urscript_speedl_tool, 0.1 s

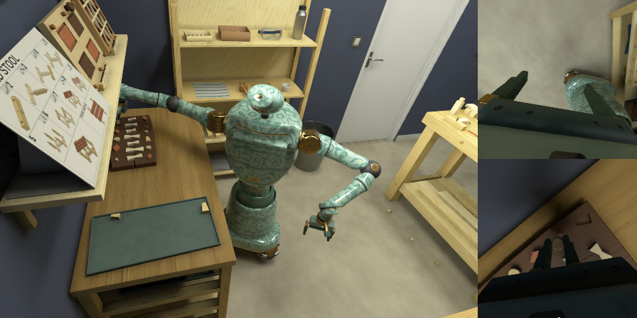R -656 926 1402, -33 94 6, 17 0 99, 22. L 487 1167 822, 0 100 0, -97 0 26, 110. Base. Camera 1869, 5 64 76, 100 -8 0

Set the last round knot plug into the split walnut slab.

speedl(in_tool([-0.003, 0.009, 0.030, 0.00, 0.01, 0.14]), a=5) # right
rq_move(255) # right
speedl(in_tool([0.000, 0.000, 0.000, 0.00, 0.00, 0.00]), a=5) # left
rq_move(0) # left
set_base([0.000, 0.000, 0.00])
